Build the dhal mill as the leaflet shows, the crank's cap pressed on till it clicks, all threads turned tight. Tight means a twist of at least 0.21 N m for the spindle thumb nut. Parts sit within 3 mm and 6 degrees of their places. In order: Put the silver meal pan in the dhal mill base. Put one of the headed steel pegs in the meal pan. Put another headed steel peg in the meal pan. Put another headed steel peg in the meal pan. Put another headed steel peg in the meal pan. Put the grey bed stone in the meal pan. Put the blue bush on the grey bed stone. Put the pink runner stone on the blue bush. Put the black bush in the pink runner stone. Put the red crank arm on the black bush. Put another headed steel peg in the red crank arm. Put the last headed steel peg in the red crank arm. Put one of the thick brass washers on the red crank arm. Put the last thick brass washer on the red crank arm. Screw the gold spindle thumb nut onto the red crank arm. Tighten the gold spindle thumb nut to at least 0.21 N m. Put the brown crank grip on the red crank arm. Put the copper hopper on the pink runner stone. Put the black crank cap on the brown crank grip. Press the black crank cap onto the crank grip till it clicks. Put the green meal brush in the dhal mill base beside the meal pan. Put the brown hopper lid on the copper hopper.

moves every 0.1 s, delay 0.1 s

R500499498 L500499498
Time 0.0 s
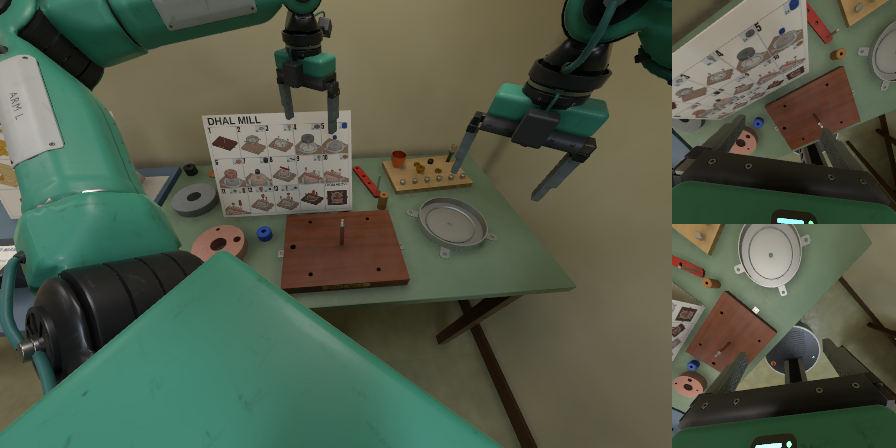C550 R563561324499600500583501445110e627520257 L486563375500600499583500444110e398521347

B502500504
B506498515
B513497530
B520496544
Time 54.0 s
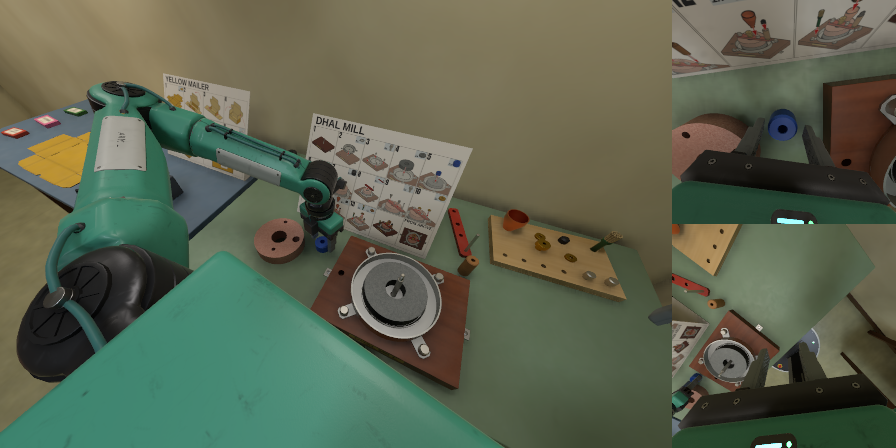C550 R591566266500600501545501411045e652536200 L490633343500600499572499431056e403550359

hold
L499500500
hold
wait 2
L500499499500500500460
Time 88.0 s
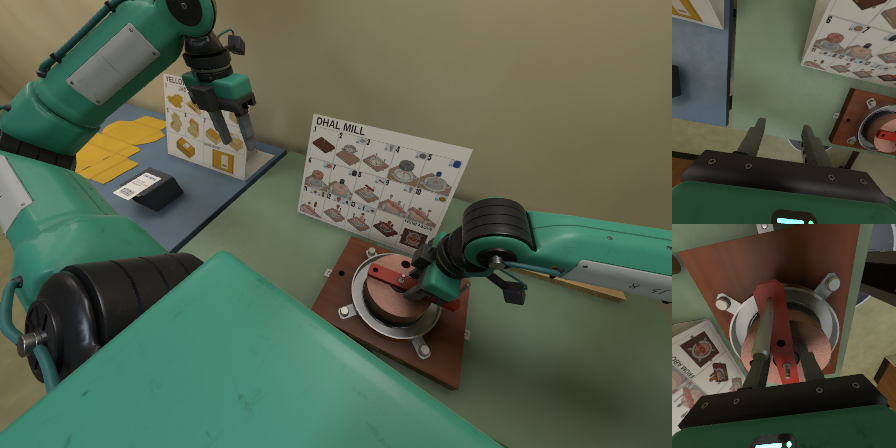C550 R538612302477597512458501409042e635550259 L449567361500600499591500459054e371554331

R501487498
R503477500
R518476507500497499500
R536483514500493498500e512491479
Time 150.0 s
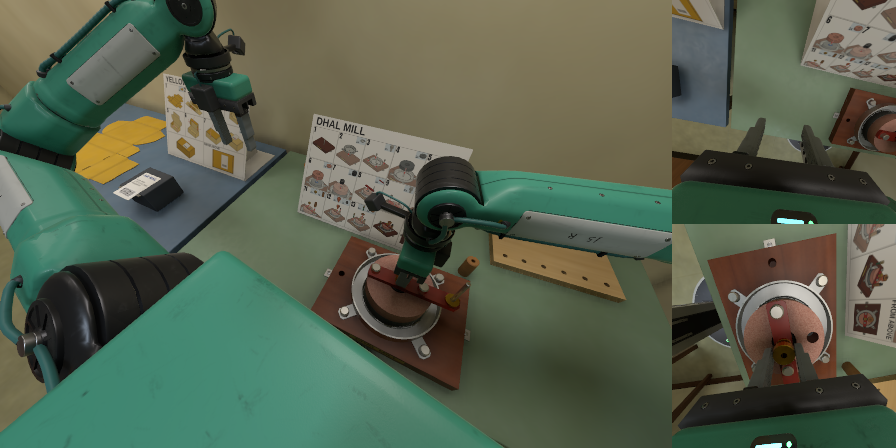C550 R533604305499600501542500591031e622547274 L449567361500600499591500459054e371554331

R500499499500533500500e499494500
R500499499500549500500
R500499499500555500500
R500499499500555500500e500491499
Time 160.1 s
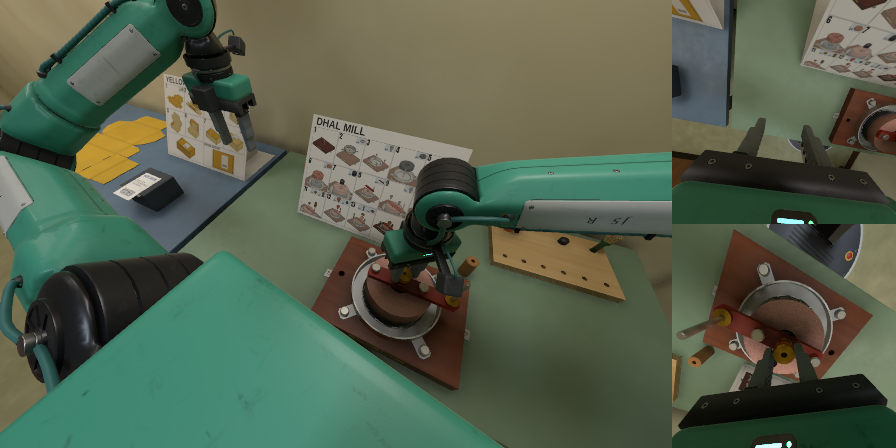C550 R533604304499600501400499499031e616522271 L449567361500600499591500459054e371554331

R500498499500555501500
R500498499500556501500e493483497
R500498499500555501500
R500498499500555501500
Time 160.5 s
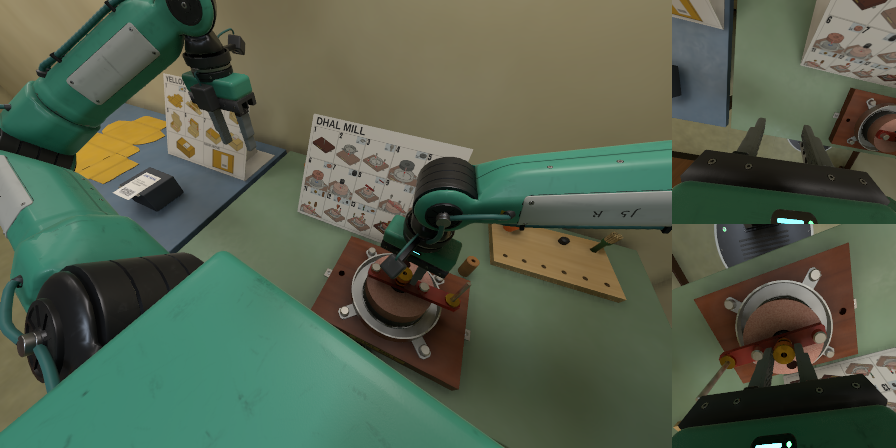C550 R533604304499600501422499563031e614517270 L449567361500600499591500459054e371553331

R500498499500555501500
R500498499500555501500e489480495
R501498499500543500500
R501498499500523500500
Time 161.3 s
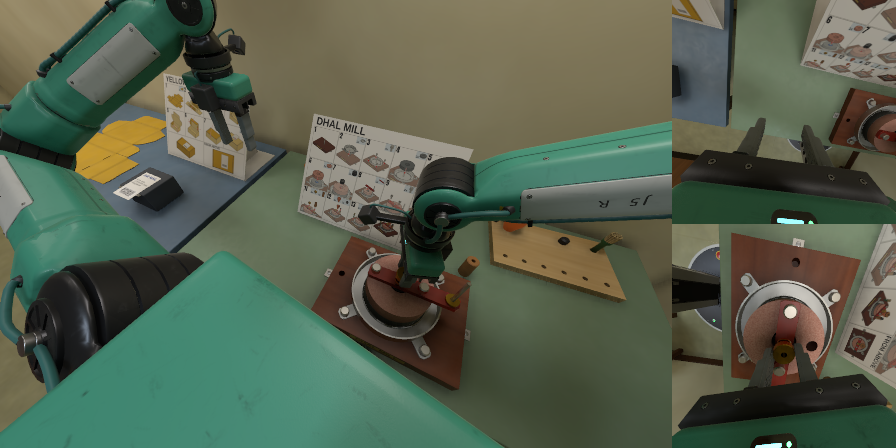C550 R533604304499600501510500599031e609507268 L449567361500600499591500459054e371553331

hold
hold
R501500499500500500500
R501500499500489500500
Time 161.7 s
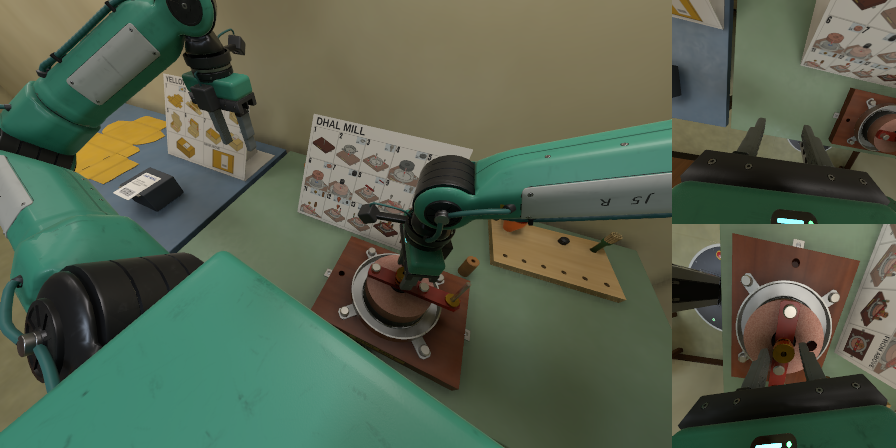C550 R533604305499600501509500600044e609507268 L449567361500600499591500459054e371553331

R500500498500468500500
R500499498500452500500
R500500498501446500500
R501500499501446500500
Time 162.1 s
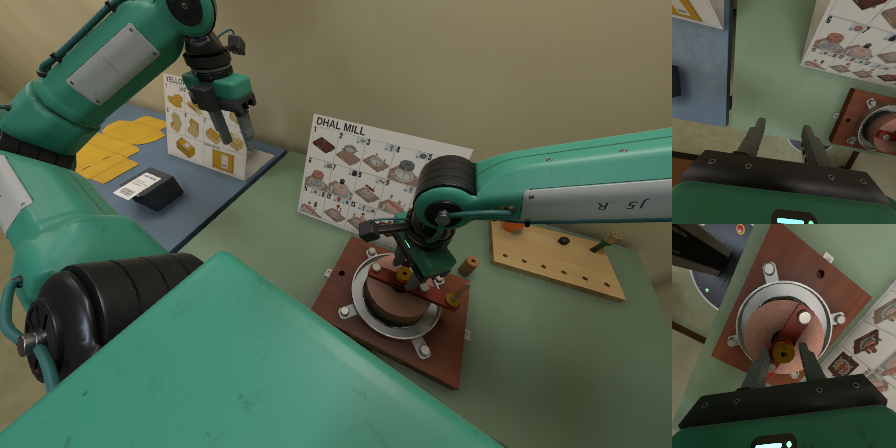C550 R533604305499600500462499593044e611512269 L449567361500600499591500459054e371553331

R500499499501445500500
R500499499500446499500
R500500499501446499500
R500500498501446500500e505514503
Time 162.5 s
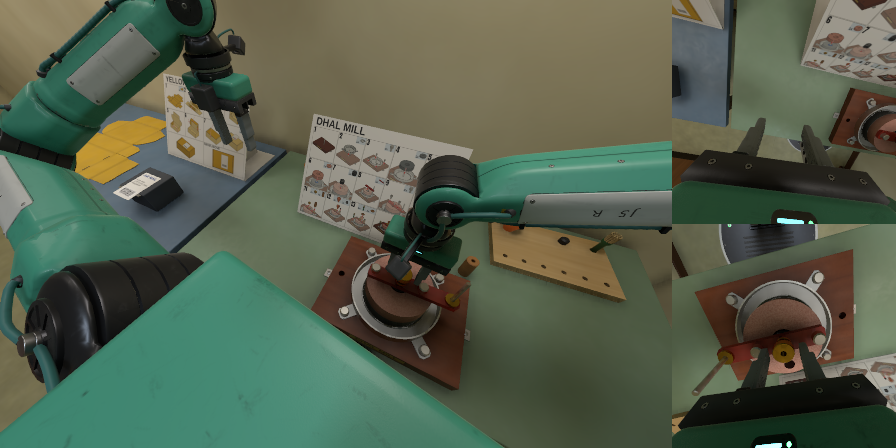C550 R533604305499600501405499530044e616521271 L449567361500600499591500459054e371554331

R501499498500446500500
R501499498500446500500
R500500499500446500500
R500500499501446500500
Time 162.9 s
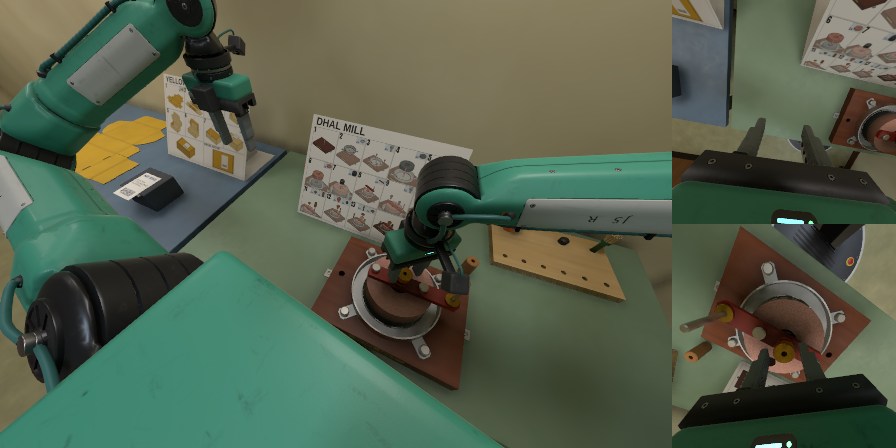C550 R533604304499600500407499464044e618526271 L449567361500600499591500459054e371554331

R500499499501445500500
R500499498500445500500e502511502
R500499499500446500500
R500500499501446500500
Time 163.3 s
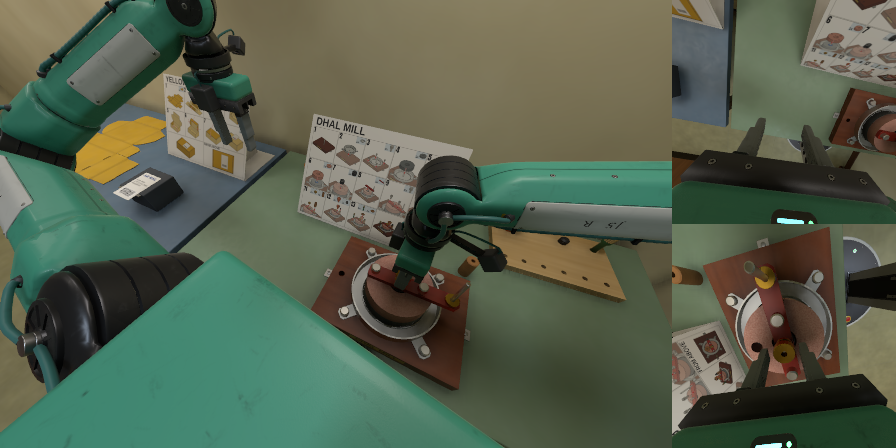C550 R533604305499600500469500405044e620532272 L449567361500600499591500459054e371554331

R500500499501446500500
R500499498500446500500
R500499498500446500500e500508502
R500499499501446500500
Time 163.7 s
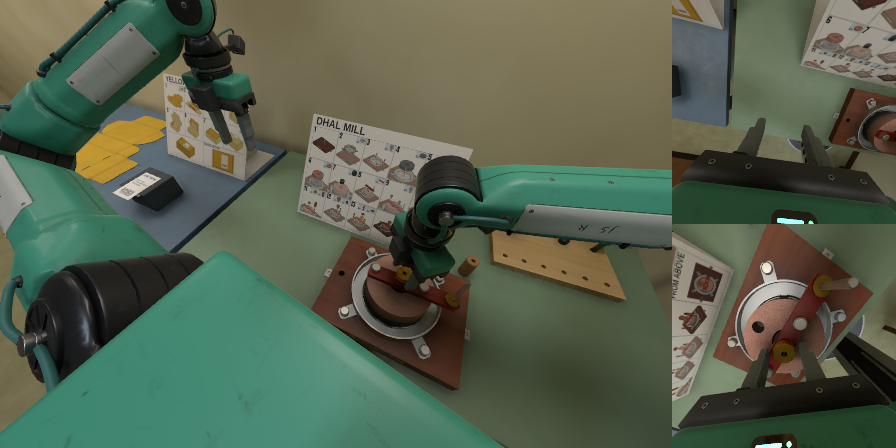C550 R533604304499600500535501406044e620536273 L449567361500600499591500459054e371553331

R500499499501446500500
R501500499500446500500
R501499499500446499500
R500499498501445500500e499508502
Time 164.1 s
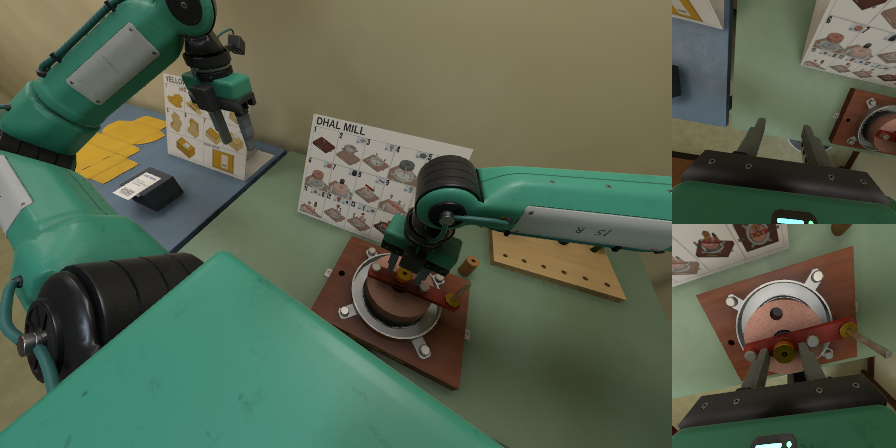C550 R533604305499600500594501467044e621541274 L449567361500600499591500459054e371553331

R500499498501446500500
R500500498501446500500
R500500499500446500500
R501499499500446499500
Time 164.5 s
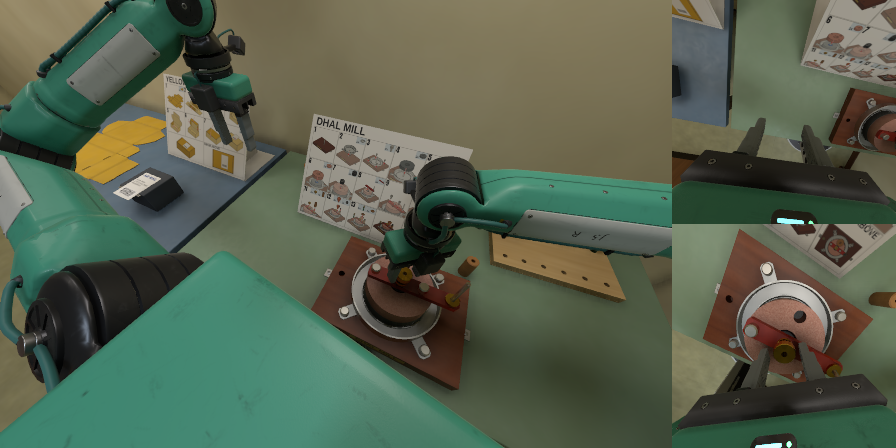C550 R533604305498600500590501543044e622545274 L449567361500600499591500459054e371554331

R501499499501446499500e500505501
R500500498501457500500
R500499498500478500500
R500499499
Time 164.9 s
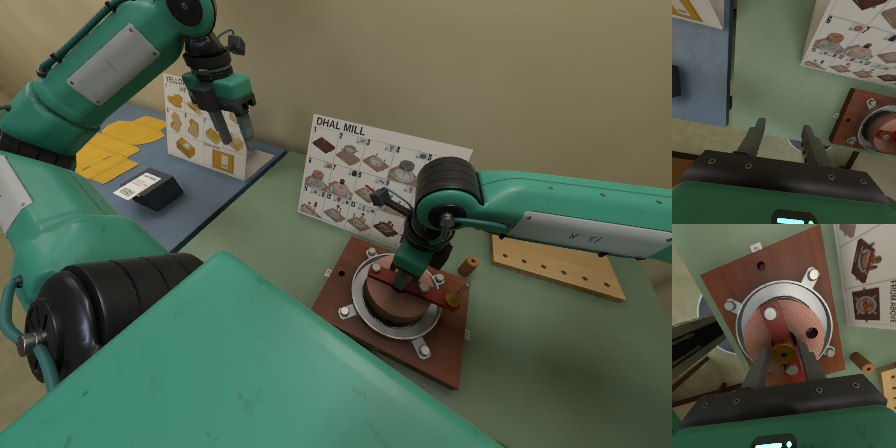C550 R533604304498600501553500585044e622546274 L449567361500600499591500459054e371554331

hold
hold
R501499498500500500460
R501499498500500500460
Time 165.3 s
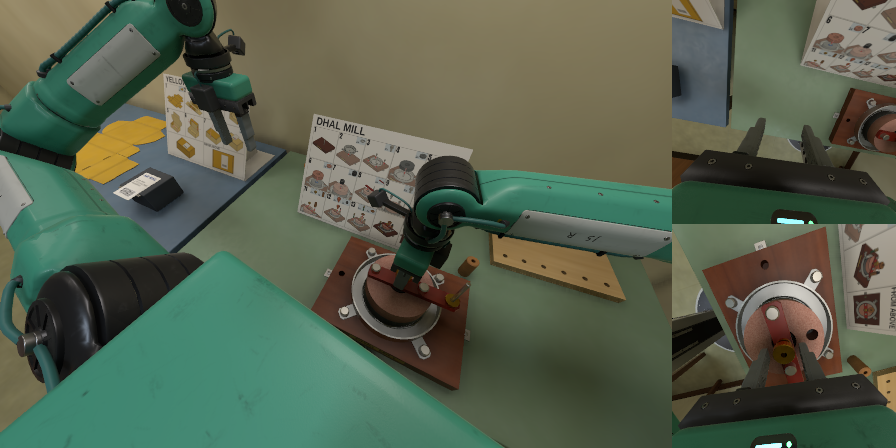C550 R533604305499600500552500585044e622547274 L449567361500600499591500459054e371554331

R500499499500500500460
R500499499501500500490
R500499499501512500490
R500499499500533500490
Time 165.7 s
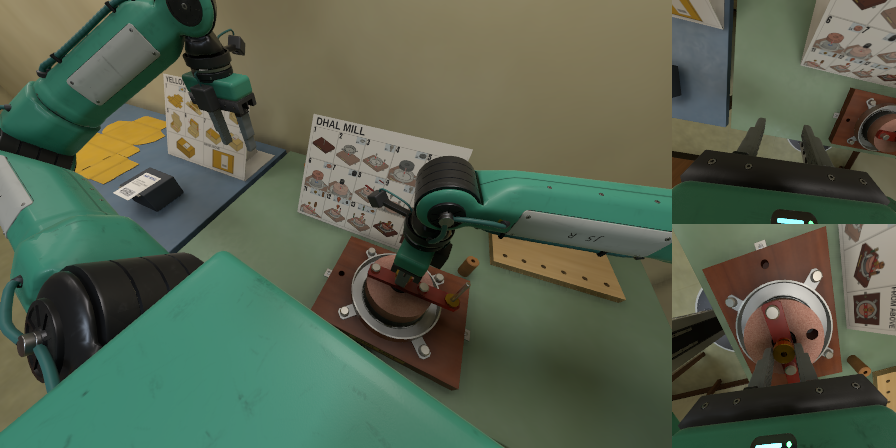C550 R533604304499600501553500585031e622547274 L449567361500600499591500459054e371554331

R500499499500548500500e499494500
R500499499500554501500
R500499499500555501500e498490499
R500499499500555500500
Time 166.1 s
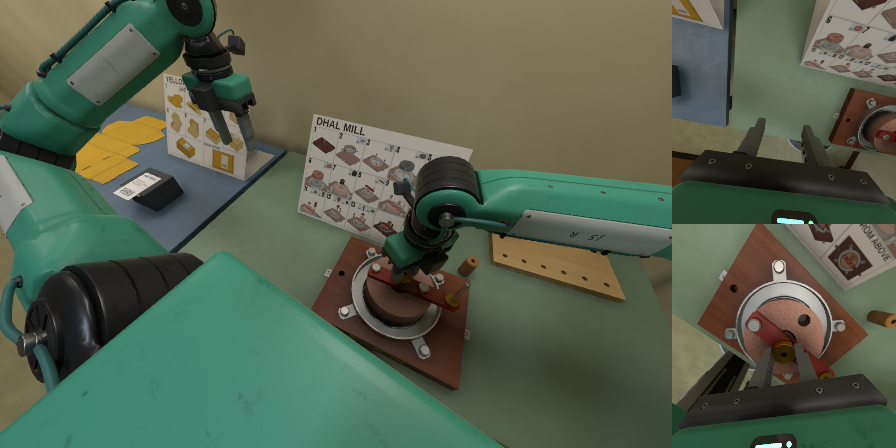C550 R533604305499600501597501524031e621543274 L449567361500600499591500459054e371554331

R500499499500555500500
R500499499500556501500
R500499499500556501500e500491498
R500499499500555501500
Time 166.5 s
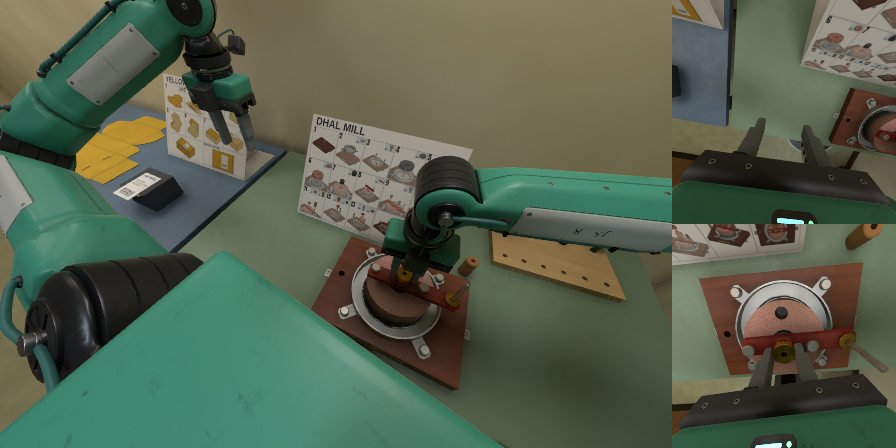C550 R533604305499600500585501447031e621540273 L449567361500600499591500459054e371554331

R500499499500555501500
R500499499500555501500
R500499499500556500500e498489499
R499499499500556500490
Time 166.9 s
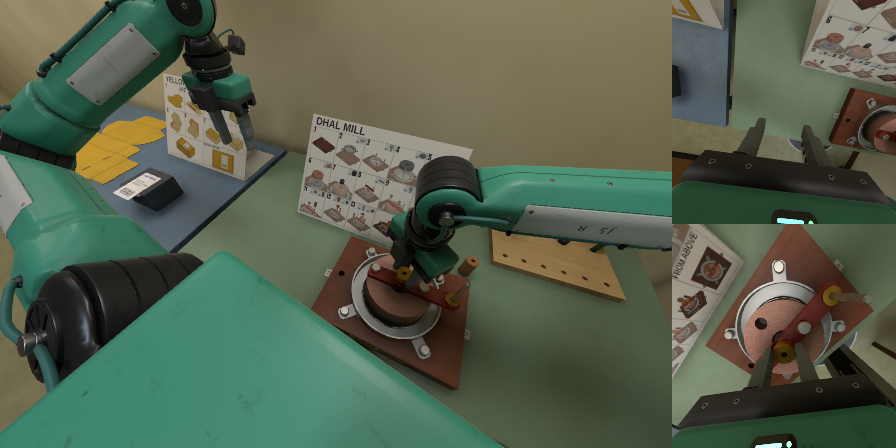C550 R533604304499600500524500403032e620536273 L449567361500600499591500459054e371554331

R499499499500544501490
R500499499500524501490
hold
hold
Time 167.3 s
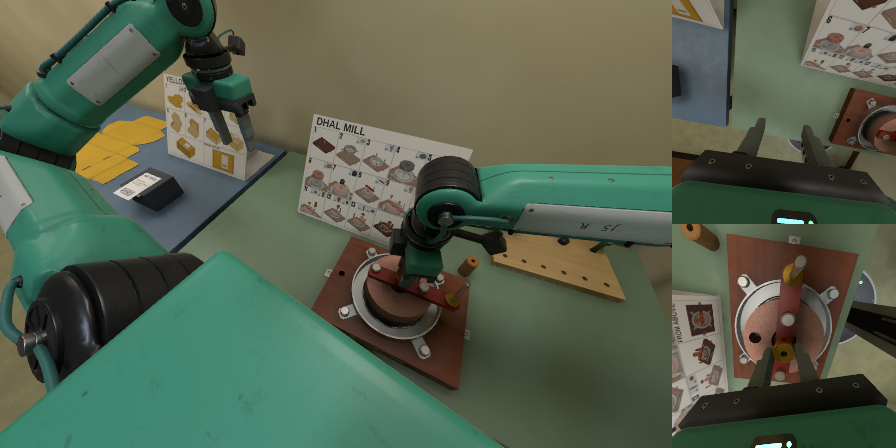C550 R533604305498600500485500401031e620534273 L449567361500600499591500459054e371554331

hold
hold
R501499499501501500512
hold
hold
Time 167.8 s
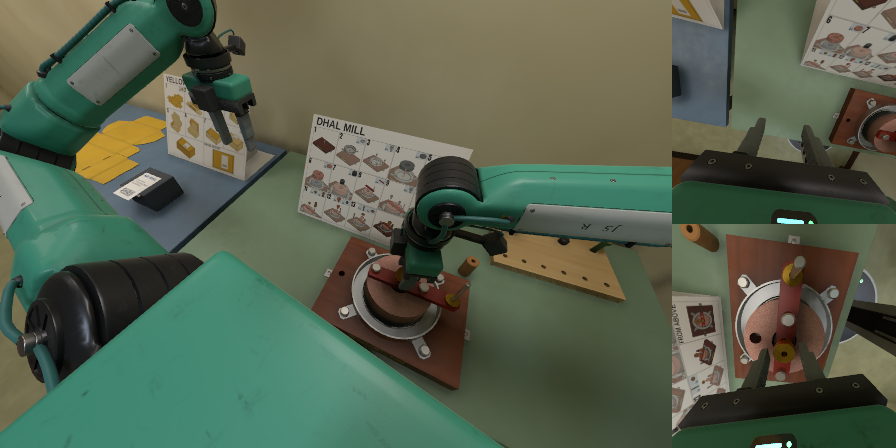C550 R533604305498600501484500401043e620534272 L449567361500600499591500459054e371554331

hold
R500493499
R501481499499499500500
R510477502499495500500
R525485508500489500500
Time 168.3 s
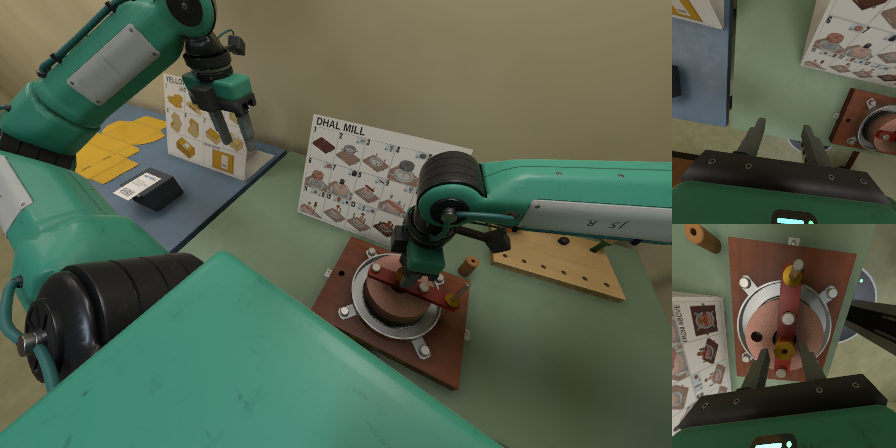C550 R533601305498600500484500401043e620533272 L449567361500600499591500459054e371554331

R538497513500483500500
R545505515500481500500e523512479
R546510516500480500500e522514479
R545513516501480499500e519515481
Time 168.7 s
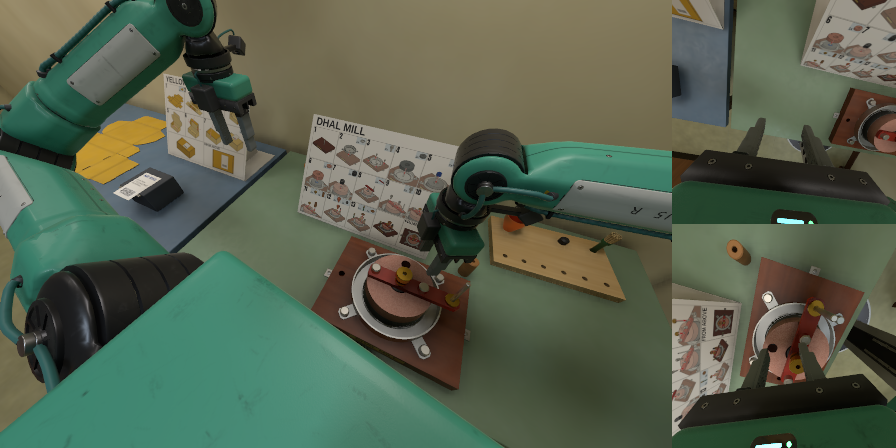C550 R547598310498600500505500400043e628535264 L449567361500600499591500459054e371554331

R544516516501480499500
R545519516501480499500
R545523516500480500500
R546526516500480500500
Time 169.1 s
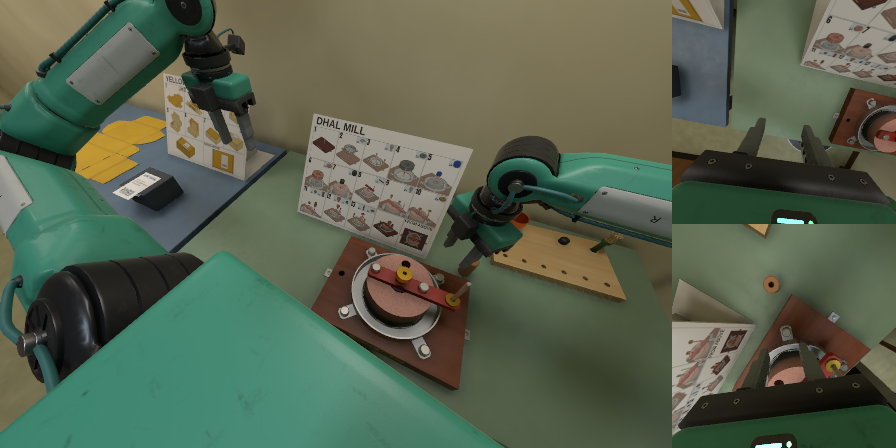C550 R565604317499600500533501406043e636541256 L449567361500600499591500459054e371554331

R541526515501482499500
R534523512501485499500
R522515507501490500500
R510506503500495500500
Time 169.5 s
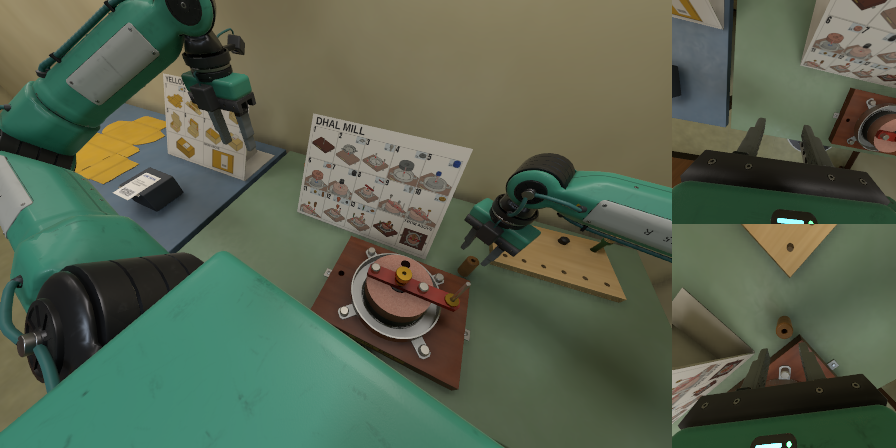C550 R583616324499600500558501418043e641550251 L449567361500600499591500459054e371554331

hold
R500499499
hold
R501504498
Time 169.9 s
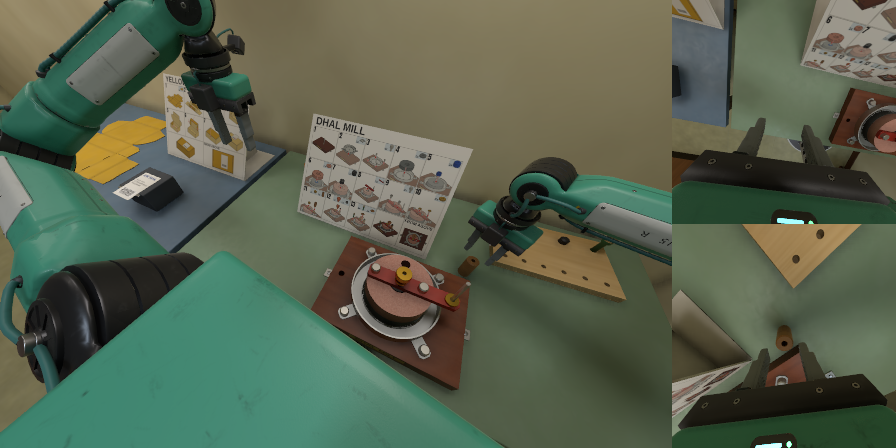C550 R585617325499600500560501420043e641551251 L449567361500600499591500459054e371554331

R501512498
R501518498e500507501
R500519499
R500518499
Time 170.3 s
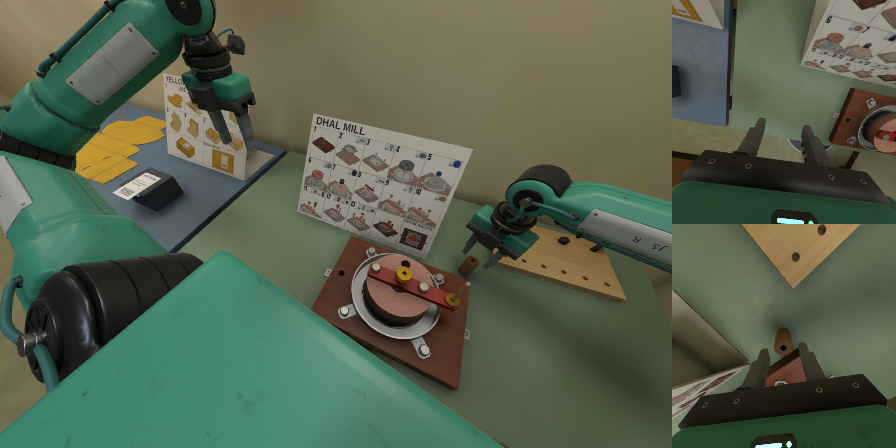C550 R585622325499600500560501420043e641553251 L449567361500600499591500459054e371554331

R500518499
R500514499
hold
hold
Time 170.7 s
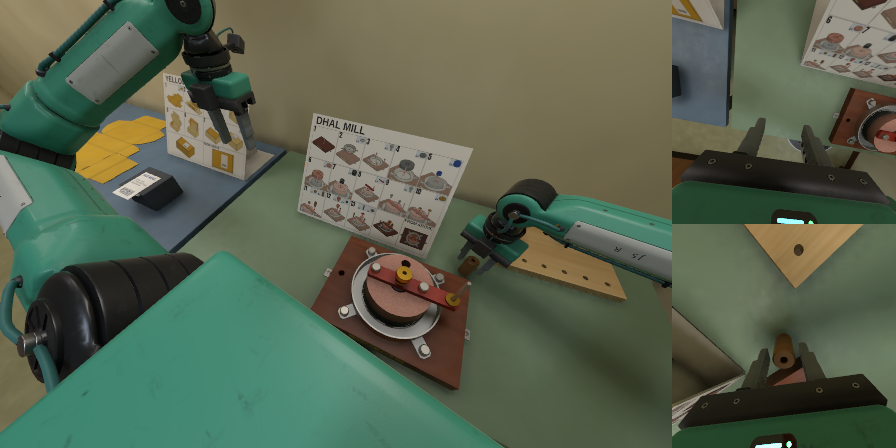C550 R585629325499600500560501420043e640556252 L449567361500600499591500459054e371553331

hold
hold
R500499498501500500460
R500499499501500500460
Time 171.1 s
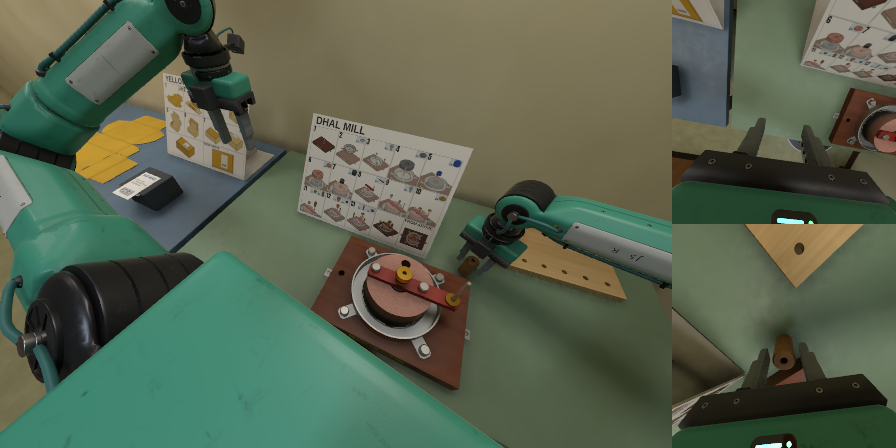C550 R585629325499600501560501420031e641556251 L449567361500600499591500459054e371553331

R500499499500500500469
hold
R500498498
R500488497
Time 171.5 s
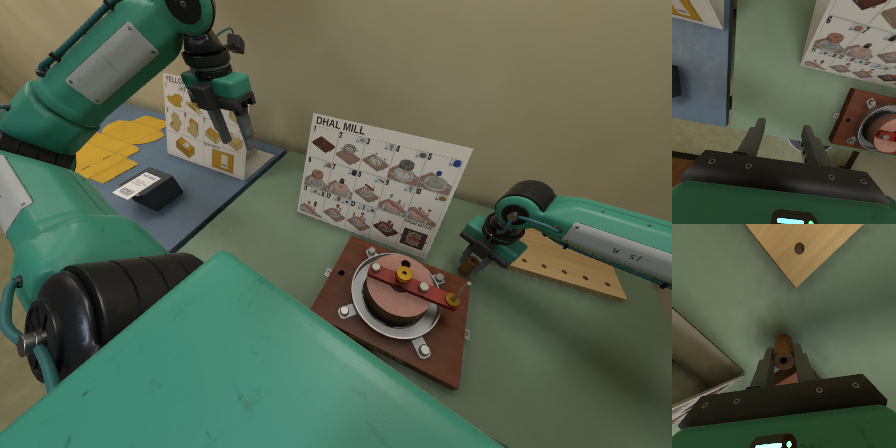C550 R585629325499600500560501420027e641556252 L449567361500600499591500459054e371553331

R498475496
R491463489
R483457481
R479454476e500474495
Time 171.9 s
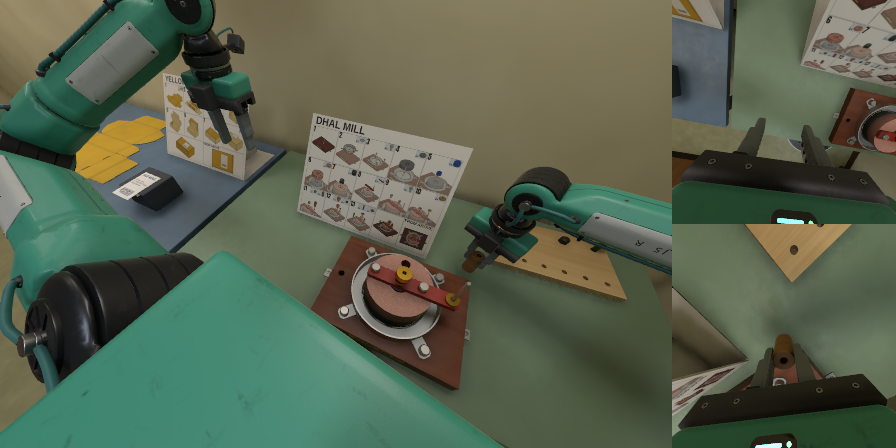C550 R582618322499600501560501420027e641552250 L449567361500600499591500459054e371553331

R478455475e499472495
R477455475
R477457474
R477456474
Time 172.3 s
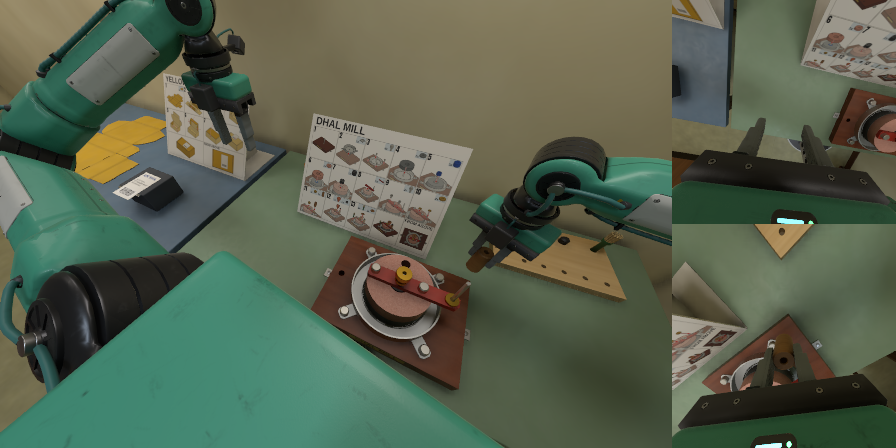C550 R572597311499600501560501420027e641538247 L449567361500600499591500459054e371554331

R476456473
R475457473
R475461473e491474500
R476473473e491478501
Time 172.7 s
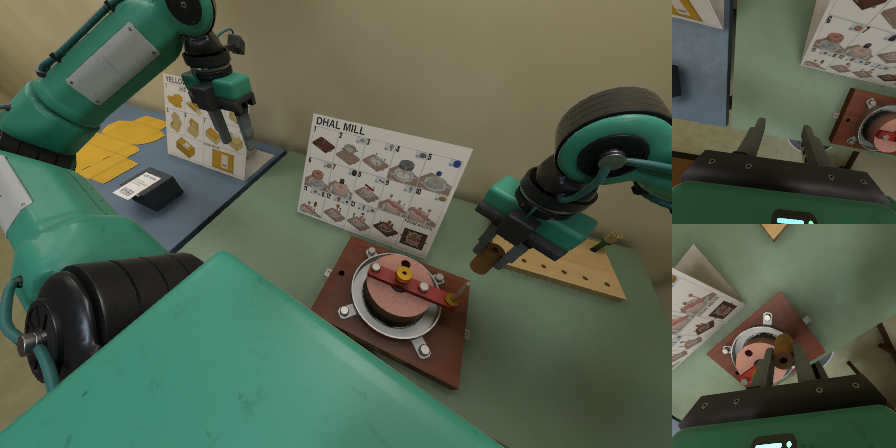C550 R562580300499600501560501420027e638528246 L449567361500600499591500459054e371554331

R479487476
R487496485
hold
hold
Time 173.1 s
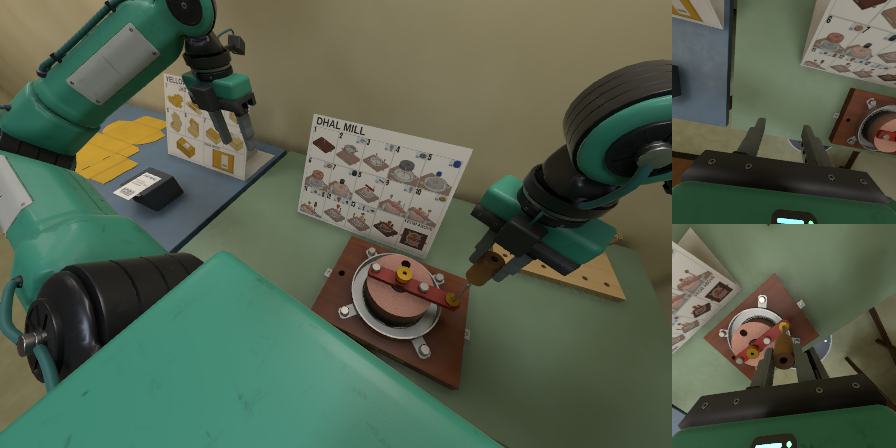C550 R556577294499600500560501420027e637524247 L449567361500600499591500459054e371554331

hold
R500505499
R500511499
R500514499
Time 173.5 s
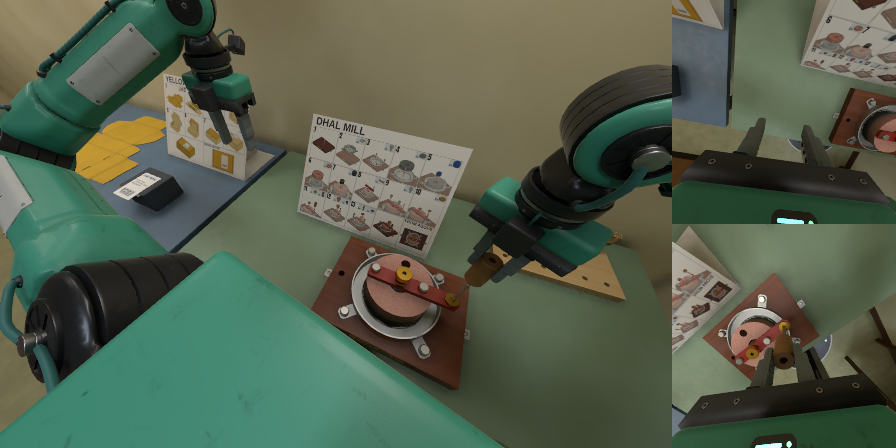C550 R556578294499600500560501420027e637525247 L449567361500600499591500459054e371554331

R501512499
R501512498
R500512498
R500513499
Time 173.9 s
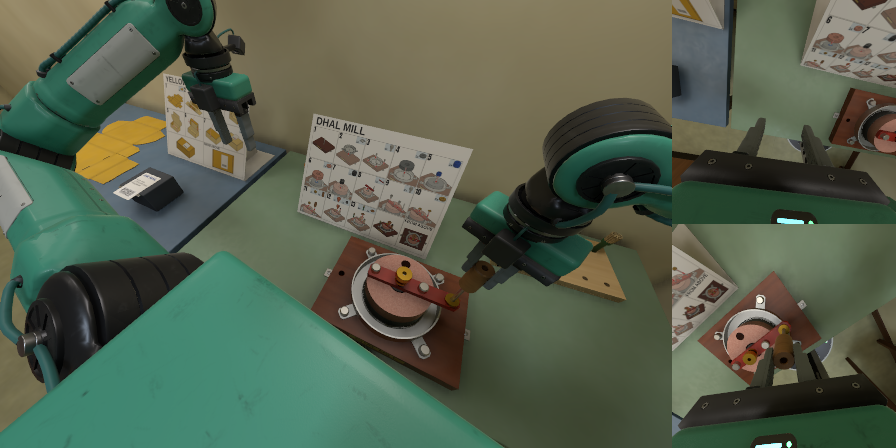C550 R556584294499600500560501420027e637528248 L449567361500600499591500459054e371554331

R500512499
R500513499
R500513498
R500513498e501505502
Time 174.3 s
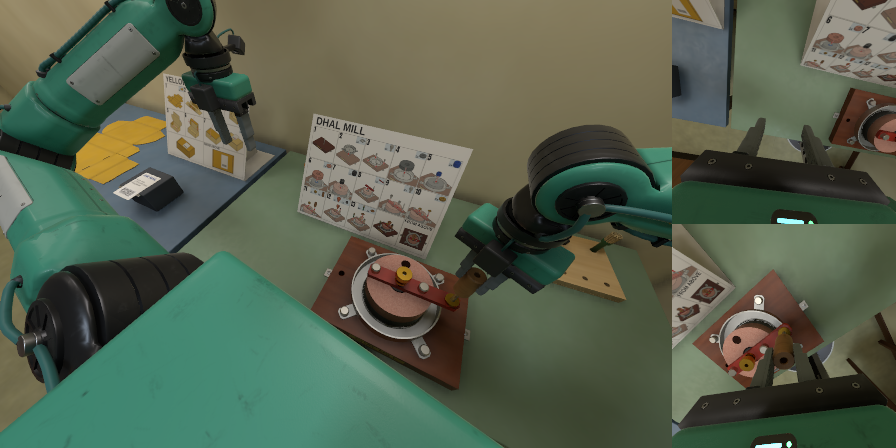C550 R556590294499600500560501420027e638531249 L449567361500600499591500459054e371554331

R501512499e501504501
R500512499
R500513499
R500512498
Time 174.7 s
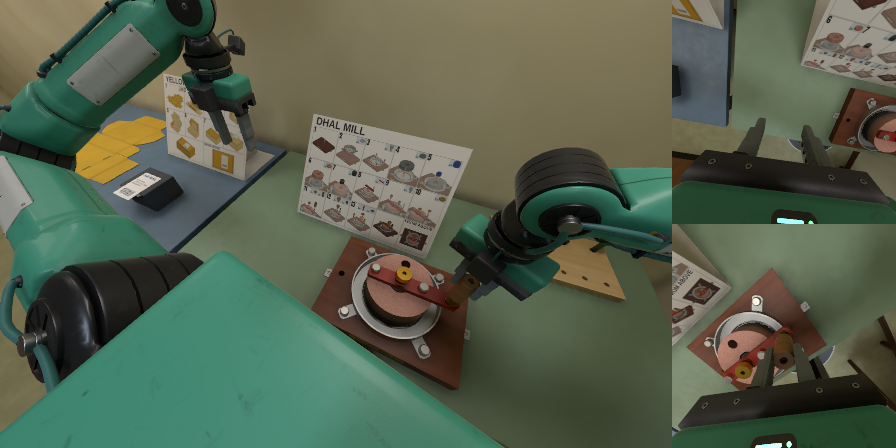C550 R556596294499600500560501420027e638534250 L449567361500600499591500459054e371554331

R500510498
R500506498
R500502498
hold
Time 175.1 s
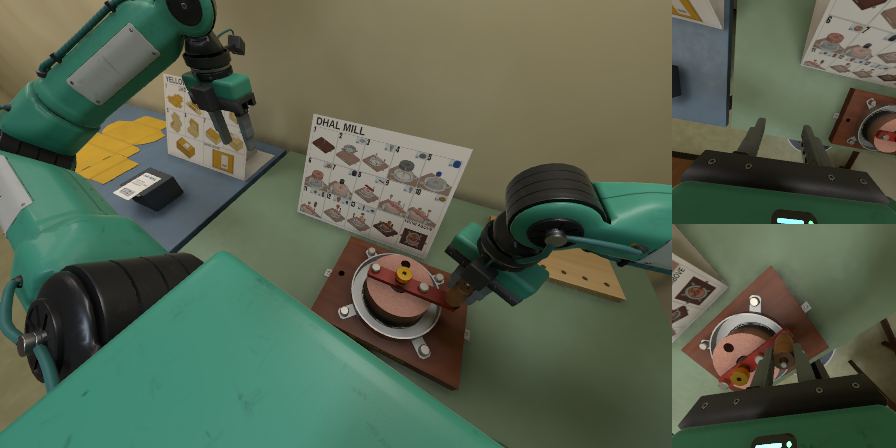C550 R555599294499600500560501420027e638536251 L449567361500600499591500459054e371554331

hold
R500499499500500500540
R500499499500500500540
R500499498500500500540
hold
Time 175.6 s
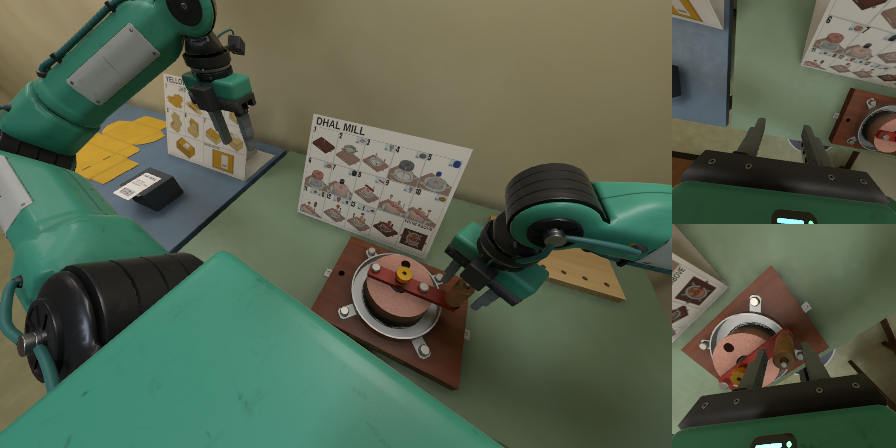C550 R555599294499600500560501420061e638536251 L449567361500600499591500459054e371554331

hold
R501500499
R502499500
R509498506
R518497514500499500500
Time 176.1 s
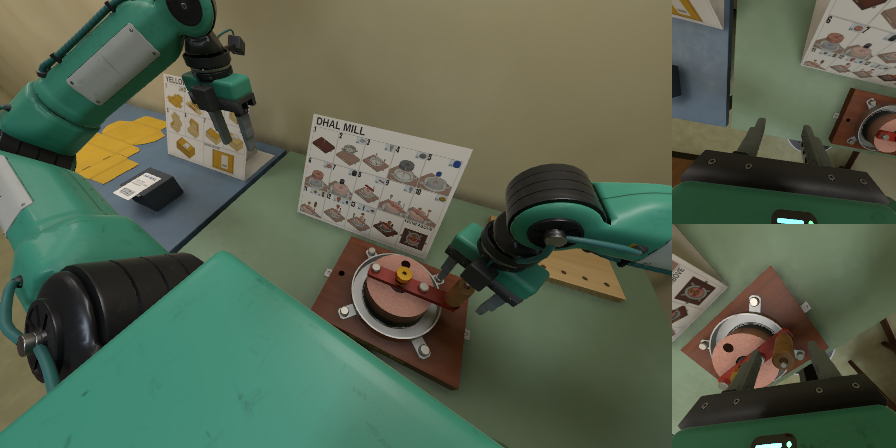C550 R556599294499600500560501420068e638536251 L449567361500600499591500459054e371554331

R529496524500498500500
R536496530501497500500e507504489
R540496534501497500500e505502491
R540498534
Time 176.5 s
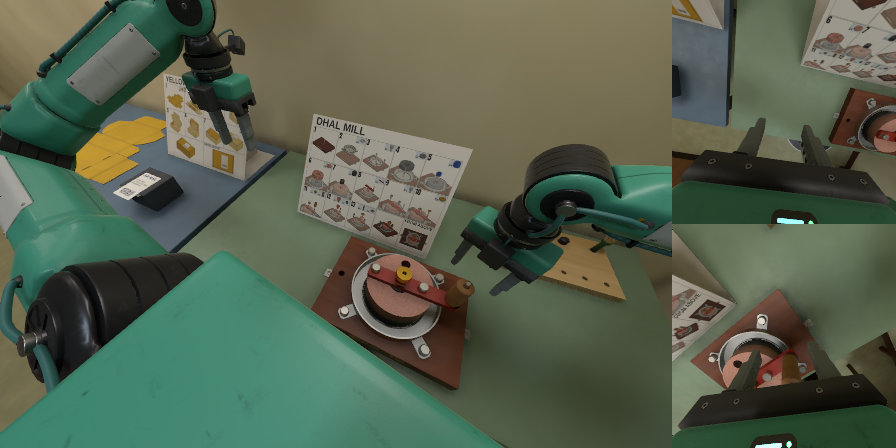C550 R568598305499600500562501422068e641538246 L449567361500600499591500459054e371554331

R540500533500498500500
R540502534500497499500
R540504534501497499500
R539505533501497500500
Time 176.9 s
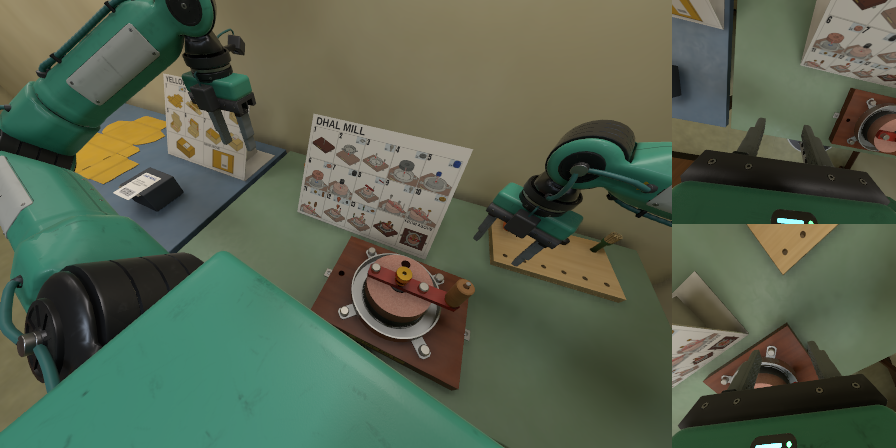C550 R583598318499600500565501424068e642540246 L449567361500600499591500459054e371554331

R540507533501497500500e497507508
R539509533e495505511
R539511533500498499500
R538512533500497499500
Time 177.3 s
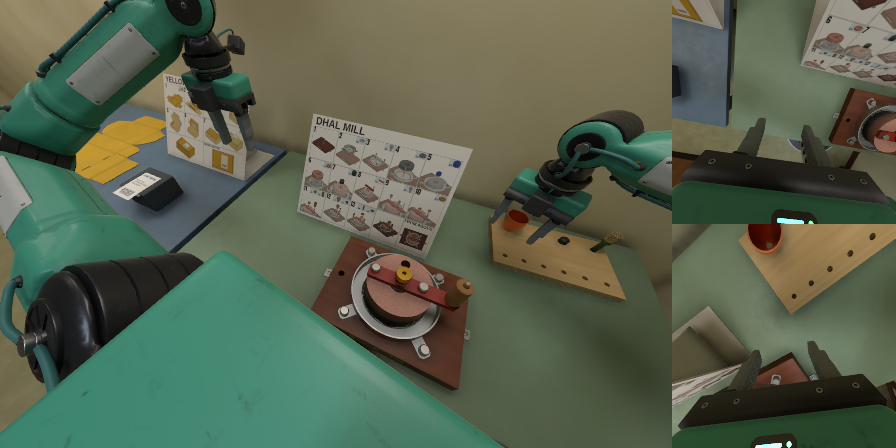C550 R601602334499600500568501426068e640544250 L449567361500600499591500459054e371554331

R538514533501497500500
R537515532501497500500
R537516532501497499500
R535517531
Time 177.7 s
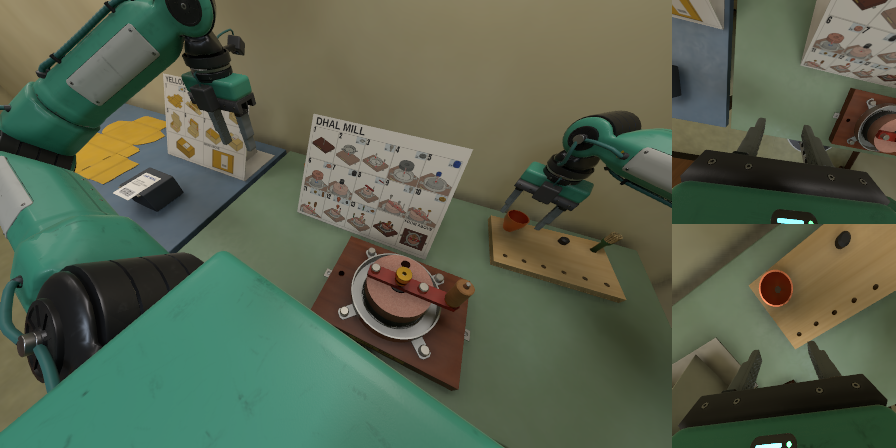C550 R615607347499600500570501429068e638548255 L449567361500600499591500459054e371554331

R529516526501498499500
R522512520
R512506511501499500500
hold
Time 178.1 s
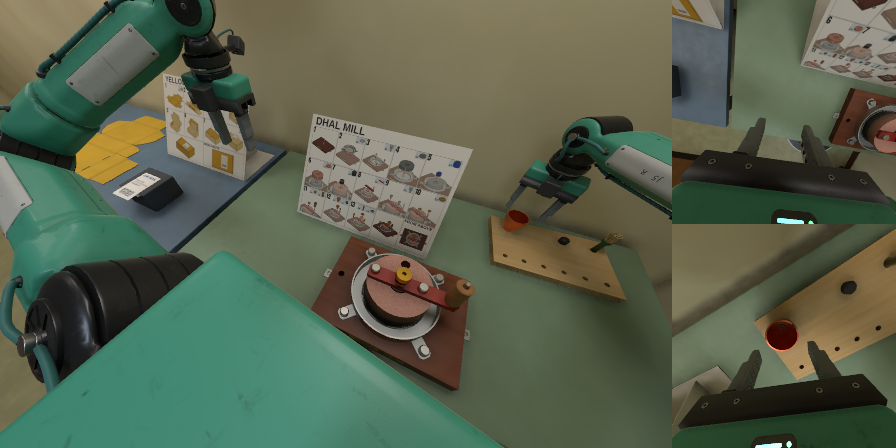C550 R628613358499600500572501431068e632553264 L449567361500600499591500459054e371554331

R500499499
hold
R500501499
R500509499
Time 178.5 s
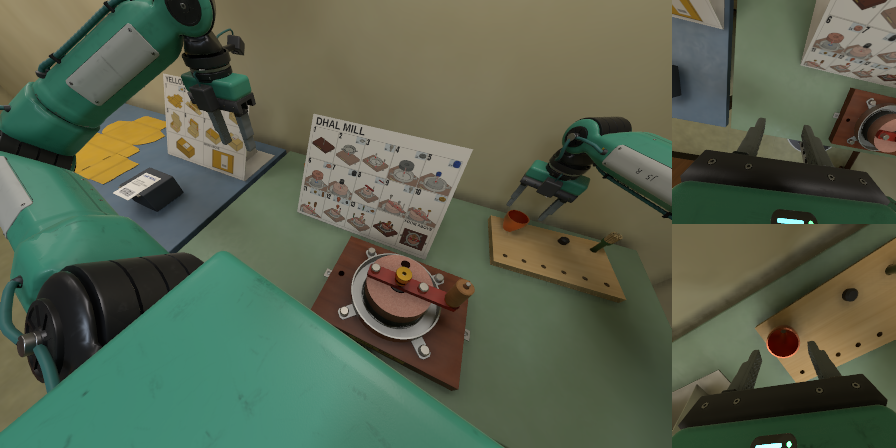C550 R629614359499600501573501431068e631554265 L449567361500600499591500459054e371554331

R500518499
R500523499
R500521499
R500512499
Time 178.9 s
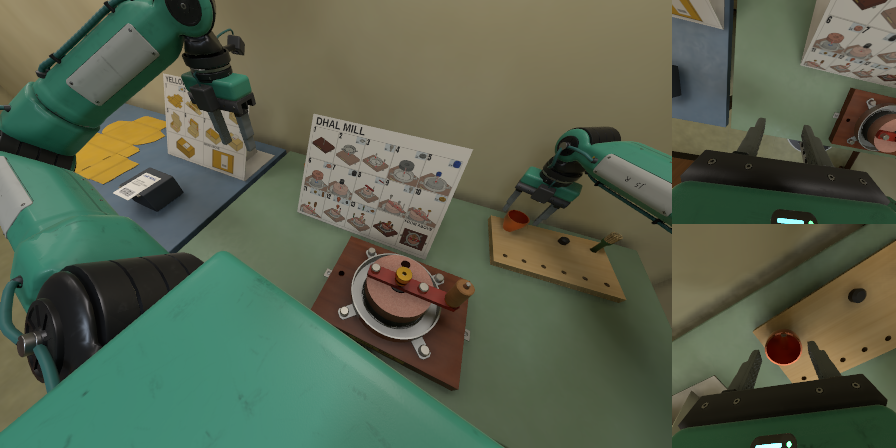C550 R629620359499600501573501431068e631557265 L449567361500600499591500459054e371554331

hold
hold
hold
R501499498500500500460
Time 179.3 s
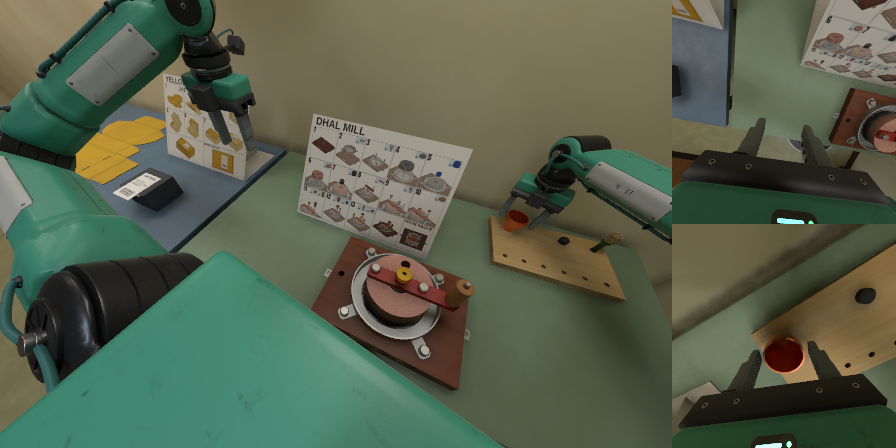C550 R629624359499600501573501431068e631559266 L449567361500600499591500459054e371554331

R501499499500500500460
R500499499500500500460
R500499499500500500490
R500495498500500500490
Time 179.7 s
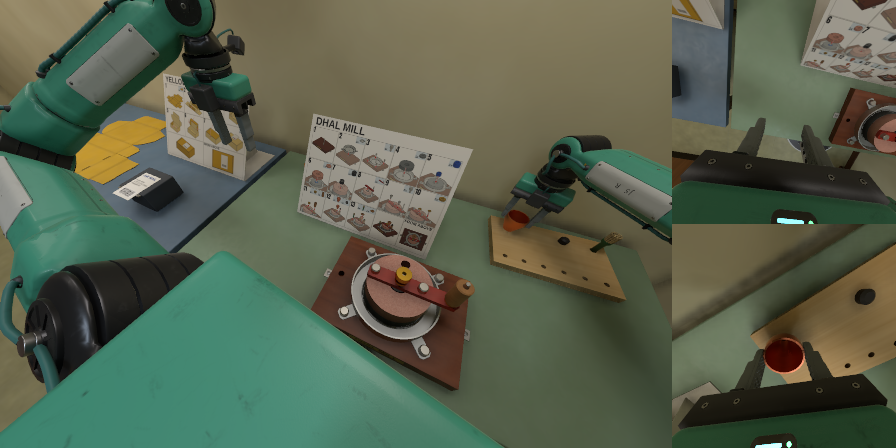C550 R629624359499600501573501431054e630559266 L449567361500600499591500459054e371554331

R500487498500500500490
R496477496
R489470493
R477469488
